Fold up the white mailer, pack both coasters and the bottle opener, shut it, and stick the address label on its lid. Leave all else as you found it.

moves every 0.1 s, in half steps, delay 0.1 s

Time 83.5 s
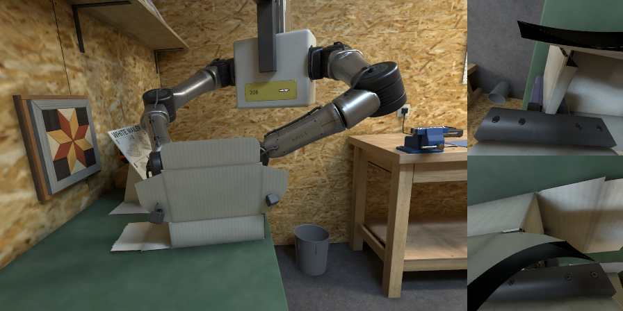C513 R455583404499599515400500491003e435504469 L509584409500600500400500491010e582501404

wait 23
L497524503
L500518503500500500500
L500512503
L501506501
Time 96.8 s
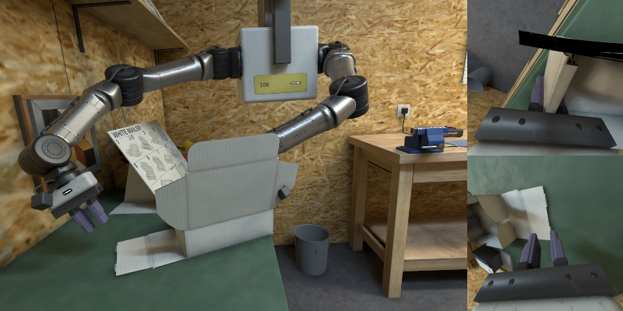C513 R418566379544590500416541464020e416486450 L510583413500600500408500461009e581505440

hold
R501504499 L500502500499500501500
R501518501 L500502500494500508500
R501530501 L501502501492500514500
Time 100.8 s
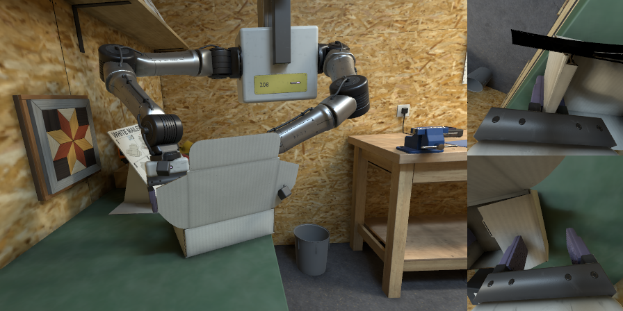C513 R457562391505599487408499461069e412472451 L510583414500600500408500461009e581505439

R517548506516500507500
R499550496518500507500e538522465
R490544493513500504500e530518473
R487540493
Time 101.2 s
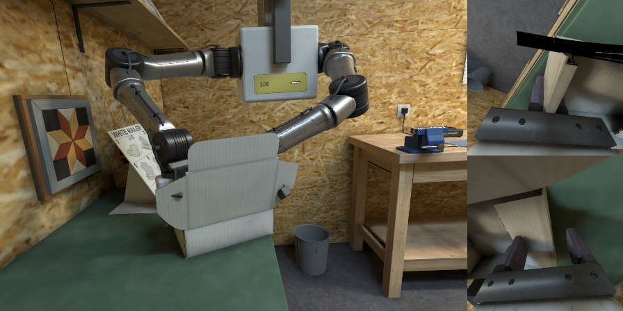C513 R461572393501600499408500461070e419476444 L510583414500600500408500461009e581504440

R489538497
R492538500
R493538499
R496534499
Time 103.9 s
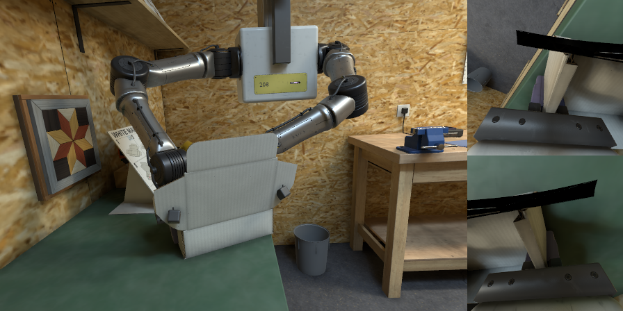C513 R459583391500600500408500461009e423483441 L510583413500600500408500461009e580505440

R503538506 L507534504
R503540506
R503532506501502501509 L507532504
hold
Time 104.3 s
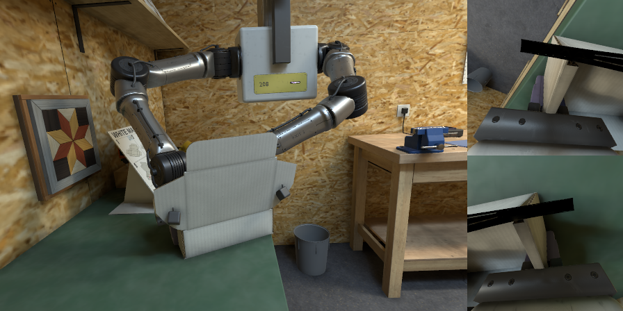C513 R459584391500600499408500461010e424483441 L510584413500600499408500461009e580505440

hold
hold
R501524504501500501500 L507526504
R501518504 L504518504
R501510501 L503510503
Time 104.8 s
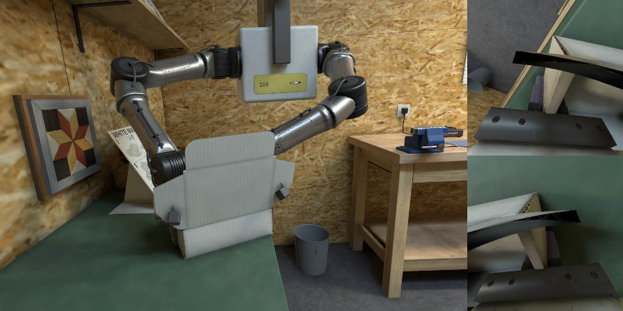C513 R459584391500600499408500461010e423484441 L510584413500600499408500461009e580505440

R500504500500500500500e504496496 L501504501500500500500
R501504499
L500504500
hold
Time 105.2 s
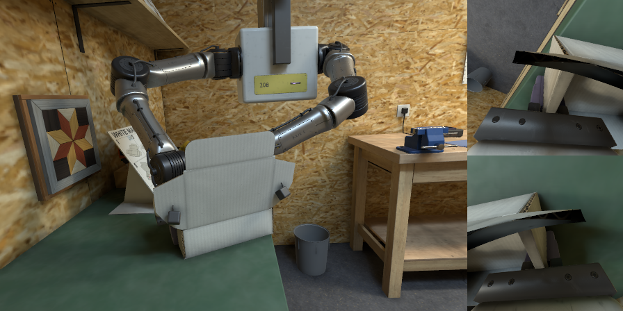C513 R459584391500600499408500461010e424483441 L510584413500600500408500461009e580505440

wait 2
R503504497 L503504500 B500500499
R507504496 L506504500 B500500498
R510504493500498500500 L507504499500498500500 B500500496
R514504492 L511504497 B500500494
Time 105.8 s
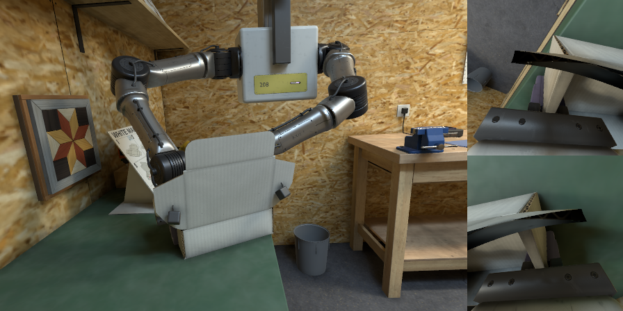C513 R459584391500600499408500461010e424483441 L510584413500600500408500460009e580505440

R517504492500498500500 L514504497500498500500 B500500492
R520504489500496500500 L517504497500498500500 B500500490
R524504487500496500500 L521504496500496500500 B500500489
R527506484500496500500 L523504494500496500500e518494493 B500500487
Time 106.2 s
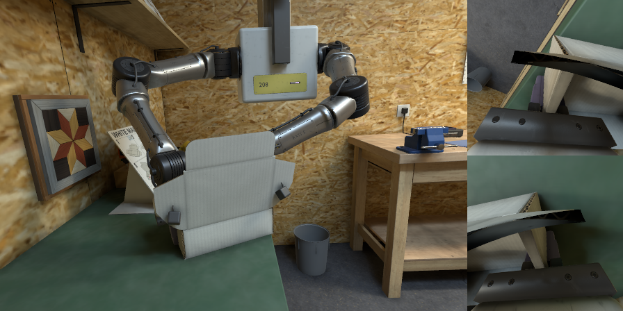C513 R459584391500600499408500460009e424483442 L510584413500600500408500460009e581505438

R530506484500494500500 L525504494500496500500 B500500486
R533506482500494500500 L528504494500494500500 B500500484
R537506480500494500500 L530504493500494500500 B500500483
R538506479500494500500 L533504493500494500500 B500500482
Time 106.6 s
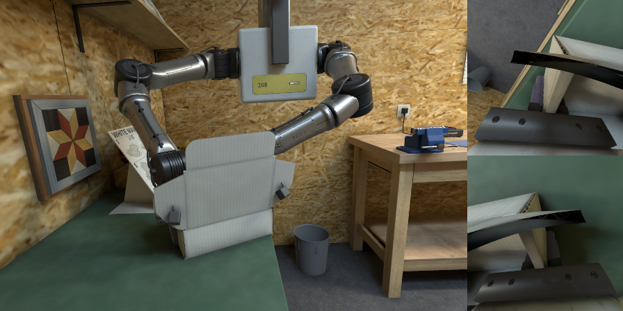C513 R459584391500600499408500460009e425485443 L510584413500600500408500460009e581504435

R541506479500492500500e533504479 L535504493500494500500 B500500481
R544504476499492501500e535504476 L537504492500492500500 B500500479
R545504475497492500500e535506476 L540504492500492500500 B500500478
R548506475499492499500e537510475 L540504492500492500500 B500500478
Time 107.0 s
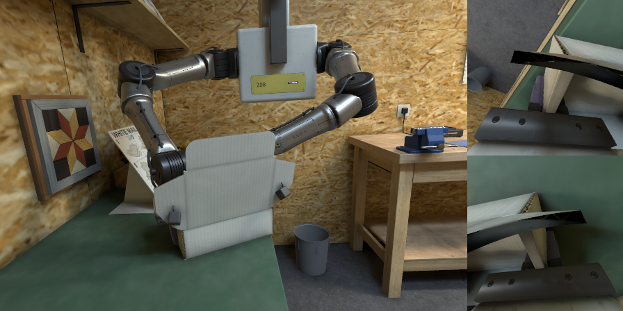C513 R459584391500600499408500460010e427486445 L510583413500600500408500460009e582503431

R548506475500492500500 L540504492500492500500 B500500477
R550506473500492500500 L542504492500492500500 B500500476
R550506473500490500500 L542504492500492500500 B500500476
R551506475500490500500 L542504492500492500500e535492493 B500500476
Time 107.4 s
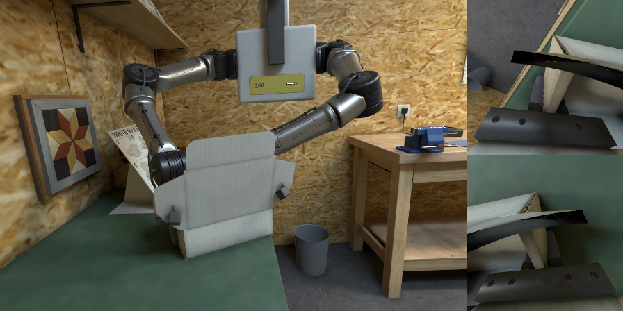C513 R459584391500600499408500460010e429488448 L510583413500600499408500460009e583503426

R552506473500490500500 L544504490500490500500 B500500475
R552506473499490499500 L544504490500490500500 B500500475
R552506473499490499500 L544504490500492500500 B500500476
R551506475500492500500 L544504490500492500500 B500500476
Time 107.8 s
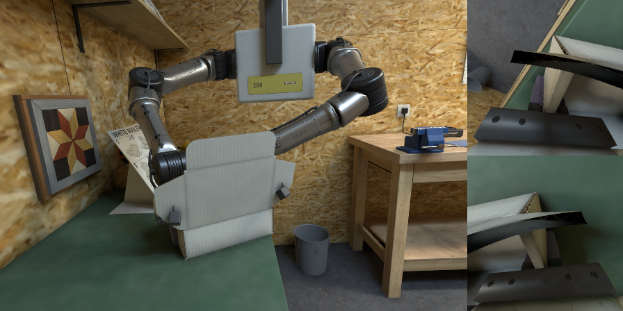C513 R459584391500600500408500460010e431490451 L510583413500600499408500460009e583502422

R552506473500492500500 L544504490500492500500 B500500476
R551506475499492501500e544508476 L542504492500492500500 B500500476
R548506475500490500500e544506476 L541504493500492500500e533494493 B500500477
R547506476499492499500 L540504492500492500500 B500500478
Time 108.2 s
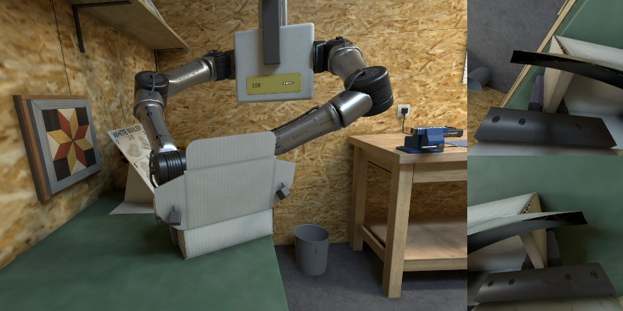C513 R459584391500600499408500460010e435492454 L510583413500600499408500460009e584501417

R545506477500492500500 L538506493500492500500 B500500479
R544506479500492500500 L538504493500492500500 B500500479
R541506479500492500500 L535504493500492500500 B500500480
R540506480500494500500 L534506494500494500500 B500500482
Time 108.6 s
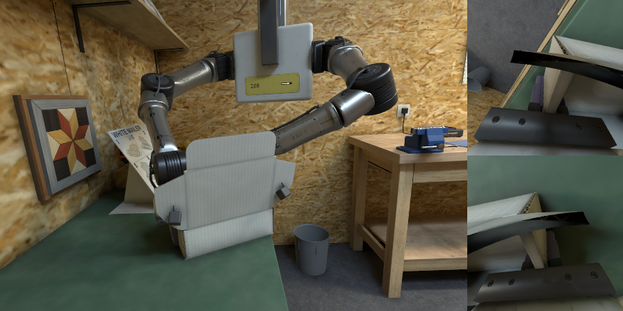C513 R460584391500600499408500460010e438494457 L510583413500600499408500460009e583500413

R535506482500494500500 L531506494500494500500 B500500483
R534506483499494499500 L528504494500494500500 B500500485
R531506486497496500500 L527504496500496500500 B500500486
R527506487500496500500 L524504496500496500500 B500500488
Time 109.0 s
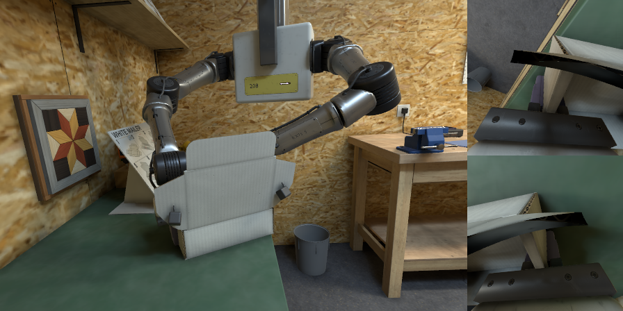C513 R460584390500600499408500460010e441496459 L510583413500600499408500460009e583500410

R524506490500496500500 L523506497500496500500e514494497 B500500489
R521506490 L518506499 B500500491
R518506493500498500500 L516506499500498500500 B500500492
R514506494500498500500 L513506499 B500500494
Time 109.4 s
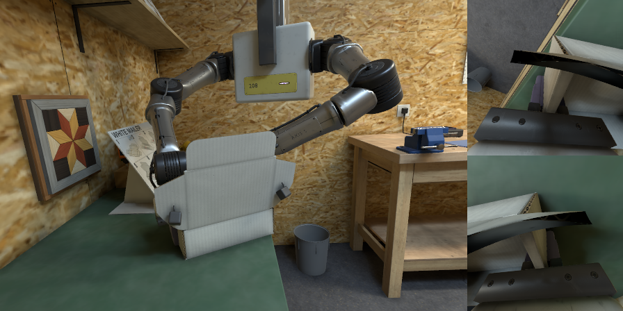C513 R460584390500600499408500460010e444497460 L510583413500600499408500460009e582499408

R510506499 L508506500500500500500 B500500496
R506506500 L507504501
R504506501
hold
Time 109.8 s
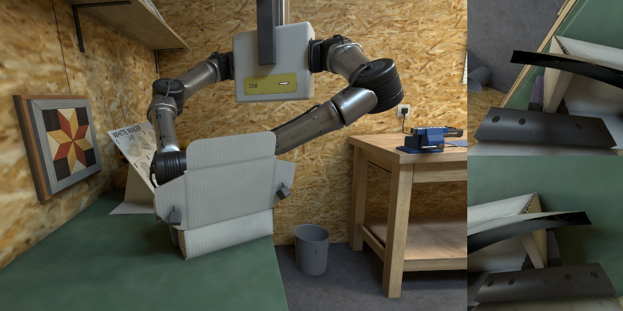C513 R460584390500600499408500460009e445497461 L510583413500600499408500460009e582499407

hold
R503502503500500500490 L504502501500500500490
R500502506501502499500 L506502500501502499500
R490502518501514499500 L503502489501514499500
R480502531500530500500 L500502475501530499500
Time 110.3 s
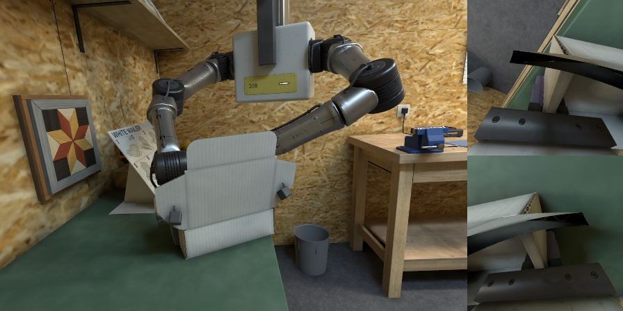C513 R460584391500600500408500461010e445497461 L510583413500600500408500461009e582499407

R473502544500544500500 L494502460500544500500
R473502552500552500500 L492502452501552501500
R480502557501554499500e446478528 L489502449500554500500
R489502557501554499500 L486502449500554500500
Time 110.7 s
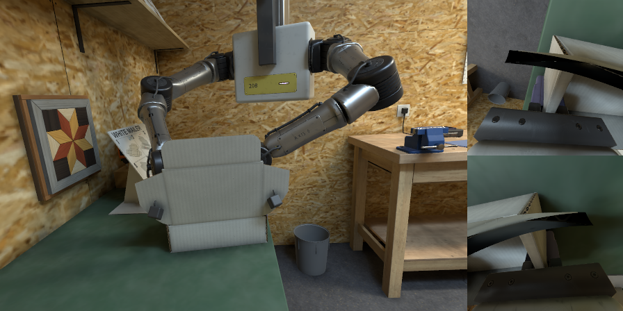C513 R455584400500600500400500495009e434494466 L510583403500600500400500495009e581497407

R497502557500554500500 L484502448500554500500
R507502555500554500500 L483502449500554500500e472498503
R517502554501554499500 L482502450500554500500e467498504
R527502550501554499500 L482502450500554500500e467504507
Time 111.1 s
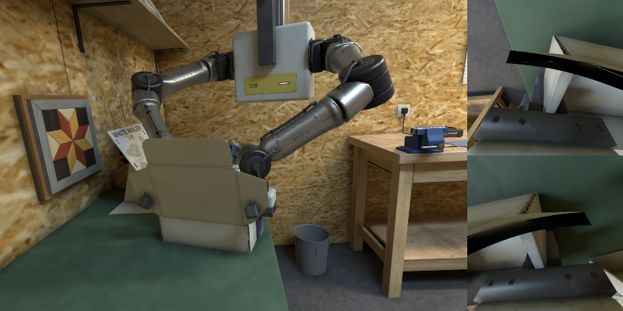C513 R455584412500600500407500536009e425490471 L506583392500600500407500536009e576496407

R537502548501554499500 L480502455500556500500e465508510
R545502545501554499500 L479502459500554500500
R552502541501554499500e501500499 L477502460500554500500
R558502535501554499500e508500492 L476502465500554500500
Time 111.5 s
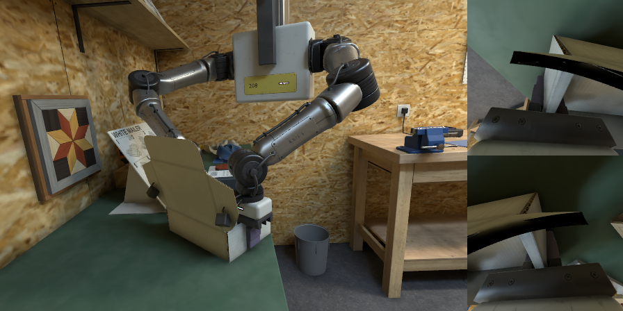C513 R461584420500600500426500568009e422489473 L502583384500600500426500568009e569497409

R555502527501546499500e511506492 L477502472500546500500
R547502521501536499500 L482502479499538499500
R528502511501520499500 L489502489499522499500
R511502506501506499500
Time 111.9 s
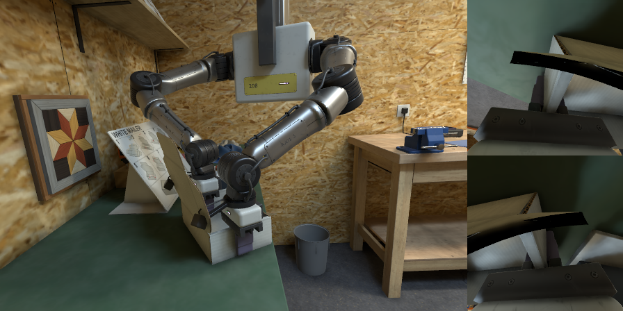C513 R473584427500600500457500590009e424490472 L497583377500600500457500590009e561500412

hold
L501502499500498500500
R501502501501498499521 L503502500500498500521
R503502503
R506502503 L506502500
